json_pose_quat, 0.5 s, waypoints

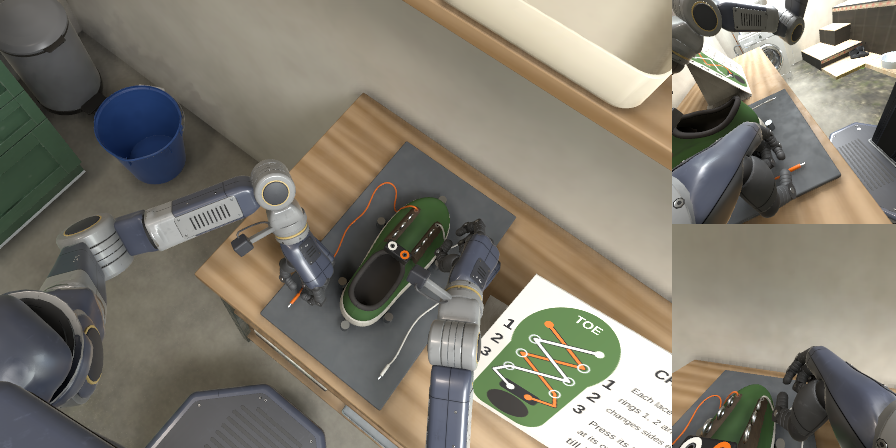R 616 -62 131, 41 50 -77, 91 -19 36, 4, tips 18 33 106, 18 61 108, 6 44 74, -10 40 66, -22 39 60. L 387 101 29, -30 0 -96, -1 100 0, 5, tips 17 -32 106, 18 -61 108, 6 -43 74, -10 -40 66, -22 -39 60. Base. Camera 197 -62 1011, 32 18 -93, 62 -78 6
{"right": {"position": [0.616, -0.062, 0.131], "rotation": [0.048, -0.693, -0.634, -0.339], "gripper": 0.004, "thumb": [0.018, 0.033, 0.106], "index": [0.018, 0.061, 0.108], "middle": [0.006, 0.044, 0.074], "ring": [-0.010, 0.040, 0.066], "little": [-0.022, 0.039, 0.060]}, "left": {"position": [0.387, 0.101, 0.029], "rotation": [0.150, 0.006, -0.989, 0.001], "gripper": 0.005, "thumb": [0.017, -0.032, 0.106], "index": [0.018, -0.061, 0.108], "middle": [0.006, -0.043, 0.074], "ring": [-0.010, -0.040, 0.066], "little": [-0.022, -0.039, 0.060]}, "base": [0.000, 0.000, 0.000]}

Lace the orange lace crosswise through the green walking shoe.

{"right": {"gripper": 0.005, "ring": [-0.010, 0.040, 0.067], "little": [-0.021, 0.039, 0.060]}, "left": {"position": [0.387, 0.099, 0.007], "rotation": [0.147, 0.007, -0.989, 0.000], "gripper": 0.002, "thumb": [0.017, -0.037, 0.106], "index": [0.018, -0.056, 0.108], "middle": [0.006, -0.043, 0.075], "ring": [-0.010, -0.040, 0.067], "little": [-0.021, -0.039, 0.060]}}
